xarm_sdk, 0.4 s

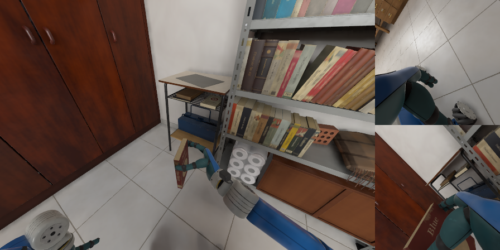R 466 13 646, 28 96 -3, 96 -28 0, 96, tips 16 -19 119, 21 106 124, 3 105 125. L 224 345 364, 29 -29 -91, 93 -14 34, 96, tips 15 12 123, 21 -106 124, 4 -106 125. Base. Head 0 34. Camera 139 0 999, 82 0 -57, 0 -100 0
right.set_servo_cartesian([466.0, 13.3, 646.0, -174.7, -88.1, 68.4])
right.set_gripper_position(850)
right.move_thumb(15.6, -18.7, 119.4)
right.move_index(21.0, 106.3, 124.0)
right.move_middle(3.5, 105.1, 124.9)
left.set_servo_cartesian([223.7, 345.0, 364.0, 159.3, 13.4, 76.4])
left.set_gripper_position(850)
left.move_thumb(15.2, 12.0, 123.1)
left.move_index(21.2, -105.6, 124.2)
left.move_middle(4.1, -106.2, 125.3)
base.move(0.0, 0.0, 0.0)
head.move(0.1, 34.4)

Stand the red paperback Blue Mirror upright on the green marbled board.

right.set_servo_cartesian([466.0, 14.7, 646.3, -177.1, -87.9, 70.8])
right.set_gripper_position(832)
right.move_thumb(14.7, -11.6, 121.4)
right.move_index(21.2, 92.1, 127.8)
right.move_middle(4.5, 99.1, 126.9)
left.set_servo_cartesian([223.7, 346.0, 362.9, 159.4, 13.6, 76.4])
base.move(21.8, 38.0, 3.6)
